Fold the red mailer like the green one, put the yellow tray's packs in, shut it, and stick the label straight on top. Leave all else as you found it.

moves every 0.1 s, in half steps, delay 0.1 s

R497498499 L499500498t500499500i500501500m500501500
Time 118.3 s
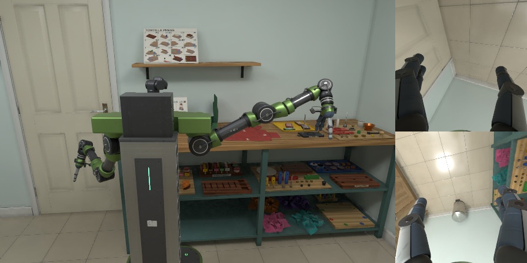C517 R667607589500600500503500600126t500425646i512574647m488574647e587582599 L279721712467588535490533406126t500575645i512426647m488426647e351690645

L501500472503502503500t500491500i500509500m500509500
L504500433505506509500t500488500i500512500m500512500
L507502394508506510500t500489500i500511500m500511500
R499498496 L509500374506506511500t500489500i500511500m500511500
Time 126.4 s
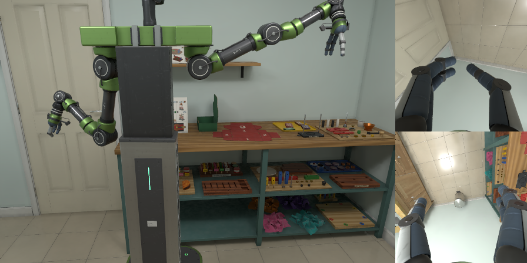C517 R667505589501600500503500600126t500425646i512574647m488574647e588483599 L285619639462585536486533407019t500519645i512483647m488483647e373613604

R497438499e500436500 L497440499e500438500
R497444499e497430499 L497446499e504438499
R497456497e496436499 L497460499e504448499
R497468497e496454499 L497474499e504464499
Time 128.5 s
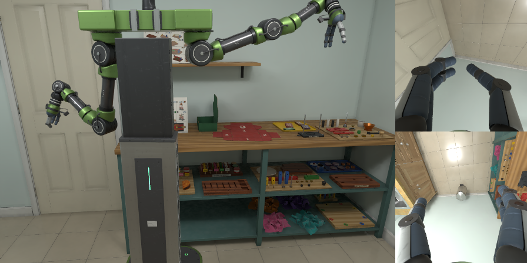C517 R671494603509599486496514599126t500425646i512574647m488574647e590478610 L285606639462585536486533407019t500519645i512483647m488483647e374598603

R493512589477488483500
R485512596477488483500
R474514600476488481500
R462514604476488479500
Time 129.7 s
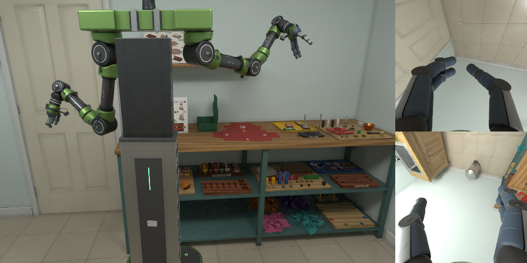C517 R648504649547578458493550586126t500425646i512574647m488574647e574526647 L285606639462585536486533407019t500519645i512483647m488483647e375598603

R432588549491492450500
R450594539495490444500
R452594534497486442500
R449588529498484439500
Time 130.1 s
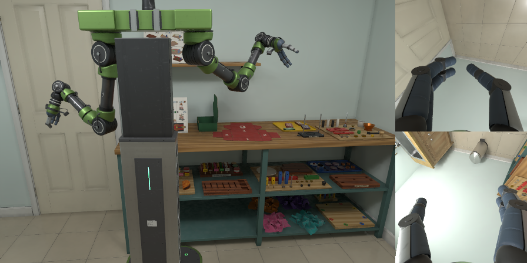C517 R638517658567560458504554584126t500425646i512574647m488574647e560549651 L285606639462585536486533407019t500519645i512483647m488483647e375598603

R439580526500480441500
R431572520502476440500
R421564515505472441500
R413560511506470445500
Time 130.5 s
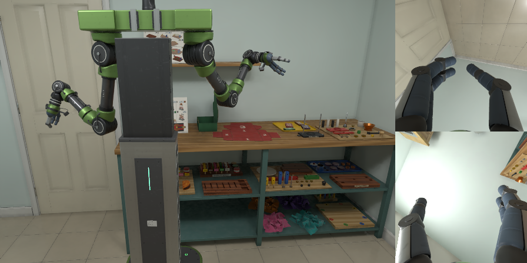C517 R629529662587535466512551585126t500425646i512574647m488574647e544571645 L285606639462585536486533407019t500519645i512483647m488483647e375598603

R407566513511464454500
R404590521518458473500
R398632536525448498500
R387674548530442525500
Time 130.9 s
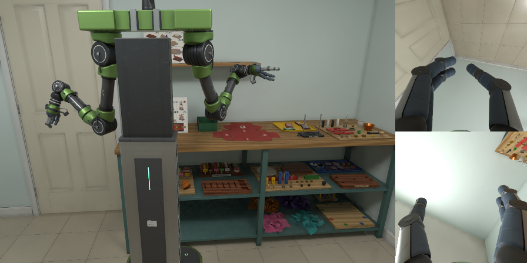C517 R615540666598515487506543590126t500425646i512574647m488574647e527587631 L285606639462585536486533407019t500519645i512483647m488483647e375598603

R371706556532438548500
R354716555529438566500
R342710551523442577500
R339694548514446582500
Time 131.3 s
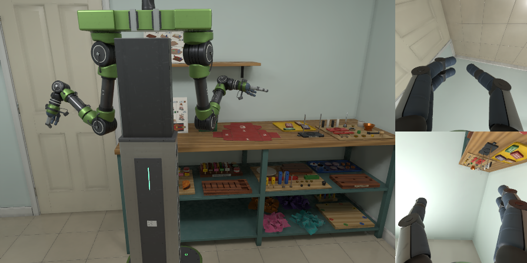C517 R595571675590537522468525591126t500425646i512574647m488574647e511597612 L285607639462585536486533407019t500519645i512483647m488483647e375598603

R341676547504452585500
R343656548494454587500
R344634550487454585500
R339612550486452581500
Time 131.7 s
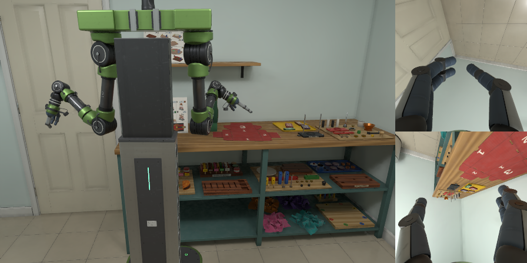C517 R569599683558569543439501580126t500425646i512574647m488574647e504599600 L285607639462585536486533407019t500519645i512483647m488483647e375598603

R330590547488450574500
R321570539494448568500
R313554529500450561500
R310540515506452555500
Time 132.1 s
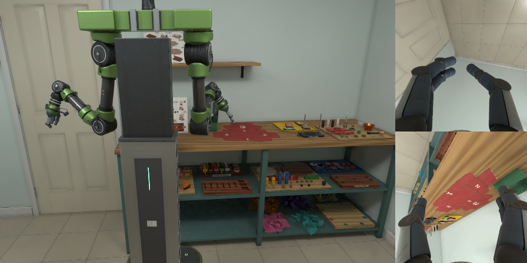C517 R542615691515586548425479562126t500425646i512574647m488574647e503600599 L285607639462585536486533407019t500519645i512483647m488483647e375598603

R310530503509458550500
R317520492510462547500
R328512482511466543500
R345506474508470542500
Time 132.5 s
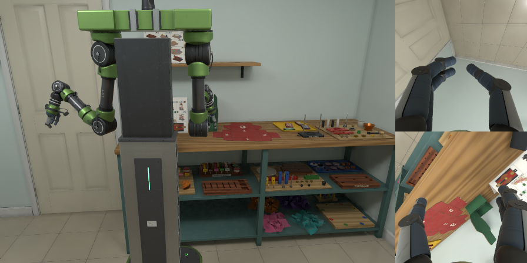C517 R512620691481584552421456543126t500425646i512574647m488574647e502600593 L285607639462585536486533407019t500519645i512483647m488483647e375598603

R362502468507474538500
R380498466504478535500
R397496466504482530500
R417494468502484525500
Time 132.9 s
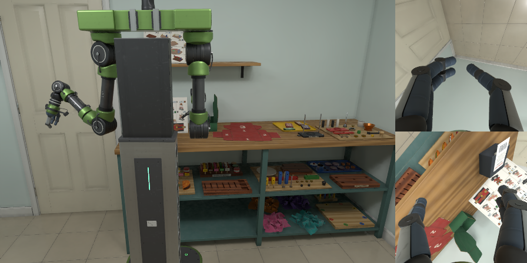C517 R489620687459576550427440532126t500425646i512574647m488574647e502600585 L285607639462585536486533407019t500519645i512483647m488483647e375598603

R433494471501488521500
R449496475500490517500
R466496482
R482498490500496506500
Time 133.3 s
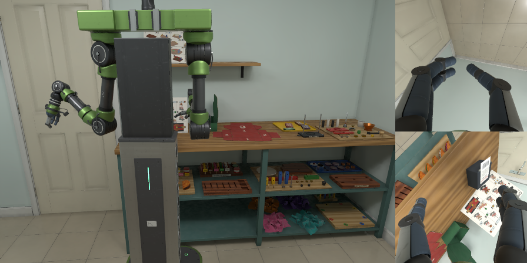C517 R478619682448571548432432527126t500425646i512574647m488574647e502599581 L285607639462585536486533407019t500519645i512483647m488483647e375598603

hold
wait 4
R503498497
hold
R504498494
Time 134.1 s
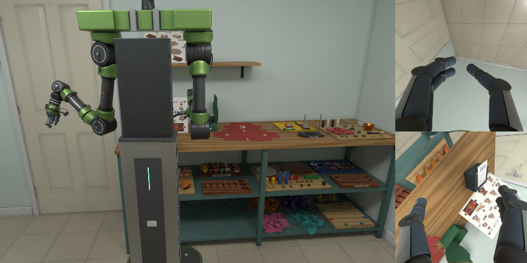C517 R476619682446570547433431526126t500425646i512574647m488574647e503599580 L285607639462585536486533407019t500519645i512483647m488483647e375598603

hold
R503498497
hold
hold
R501528497t500505500i500495500m500495500 L497488539502514499500
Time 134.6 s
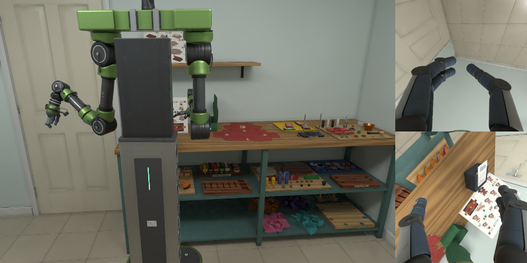C517 R477619681446570547433431526126t500425646i512574647m488574647e503599580 L285607639462585536486533407019t500519645i512483647m488483647e375598603

R501558497501500502500t500512500i500488500m500488500 L492480581504528499500
R499584498 L497476618503542497500
R499586498t500511499i500489499m500489499 L506482631504548494500
R499566498t500511500i500489500m500489500 L519488633502552493500
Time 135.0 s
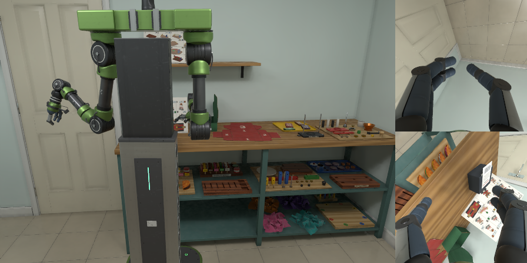C517 R477627681445570547433430526109t500436646i512562647m488562647e503599577 L284604651469585542473535410019t500519645i512483647m488483647e371597606

Rt500511500i500489500m500489500 L529492632504552492500
Rt500512500i500488500m500488500 L540494628501554491500
R503504497500498500500t500511500i500489500m500489500 L547494623501552491500
Rt500511500i500488500m500488500 L555494621501554491500
